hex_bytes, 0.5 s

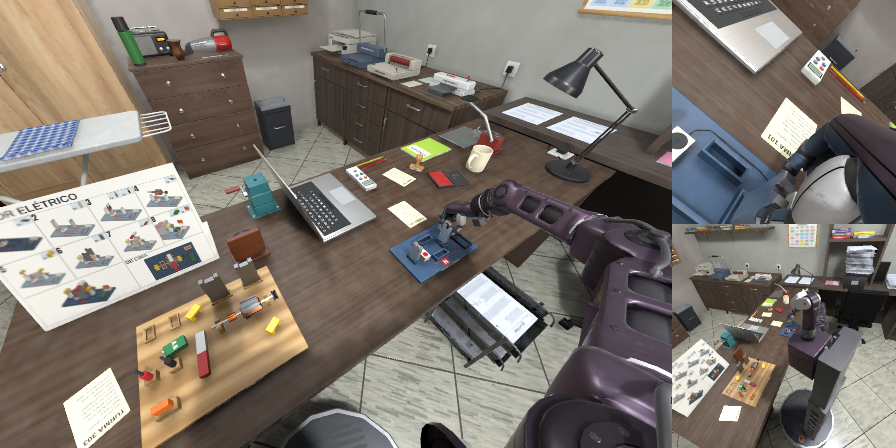R 335 523 491, -1 100 -3, -52 2 85, 12, tips 13 21 105, 13 55 105, 6 37 53, -8 33 49, -17 33 44. Base. Head -13 46. Camera 613, 0 72 70, 100 0 0

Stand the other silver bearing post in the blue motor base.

80280F895800800800FFF800800800800800800800800800800800800800800800800800800800800
